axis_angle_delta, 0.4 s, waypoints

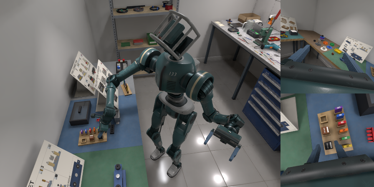R 581 -158 81, 40 -24 -88, -52 -85 -1, 46. L 272 482 311, 99 11 -7, 11 -99 5, 110. Base. Camera 799 581 1029, -48 -59 -65, -76 65 -4

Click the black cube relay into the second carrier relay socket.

right position: 0.0 0.2 -3.2; rotation: -0.92 -0.40 0.06 0.7
base: 0.0 0.0 0.0
